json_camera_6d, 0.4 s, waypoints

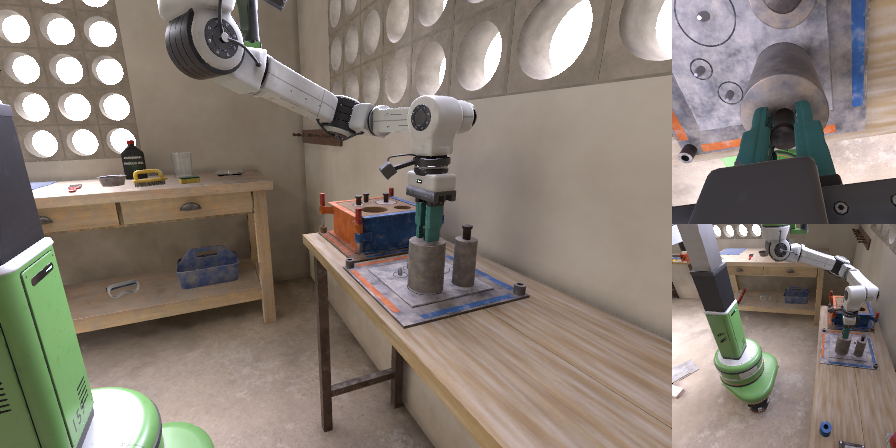R 185 19 680, 3 96 27, 35 25 -90, 20. Base. Camera 335, -3 -96 -27
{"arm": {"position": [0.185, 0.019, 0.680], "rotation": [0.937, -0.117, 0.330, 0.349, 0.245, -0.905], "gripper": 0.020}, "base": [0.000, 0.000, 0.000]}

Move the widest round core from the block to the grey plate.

{"arm": {"position": [0.186, 0.023, 0.681], "rotation": [0.937, -0.115, 0.331, 0.350, 0.245, -0.904], "gripper": 0.000}, "base": [0.000, -0.001, 0.000]}
